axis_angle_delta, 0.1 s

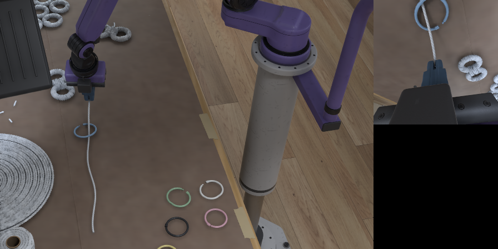R 489 -83 838, -6 -26 -96, 97 -24 0, 2. Camera 578 1119 1964, -20 -67 -72, -97 24 5

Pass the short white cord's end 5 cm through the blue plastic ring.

position: -1.1 -1.1 -2.9; rotation: 0.97 -0.22 -0.01 7.8; gripper: 0.0
